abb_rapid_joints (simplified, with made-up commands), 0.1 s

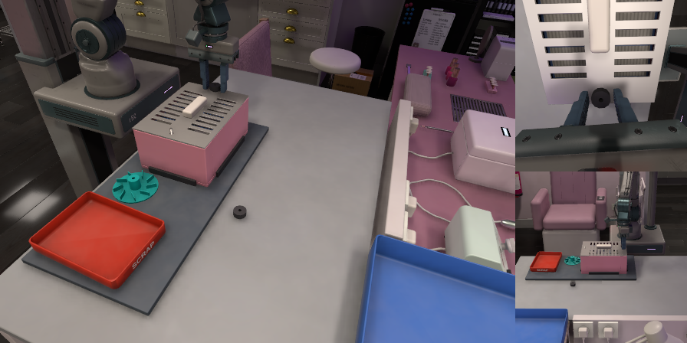R joints -9 9 -18 121 3 51 -105, 445 -55 1003, -1 0 -100, -100 -7 1, 37. Torso joints 498. Base. Camera 804 -760 1399, -24 72 -65, 94 35 5
MoveAbsJ [-8.7,9.1,-18.2,120.6,3.3,51.1,-105.2], v10, fine, tool0;
g_MoveTo 36.8;
Set_torso [498.0];
Set_base [0.0,0.0,0.0];

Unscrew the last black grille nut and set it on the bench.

MoveAbsJ [-12.2,9.2,-22.1,120.7,4.2,51.1,-78.5], v200, fine, tool0;
Set_base [-0.1,0.0,0.0];
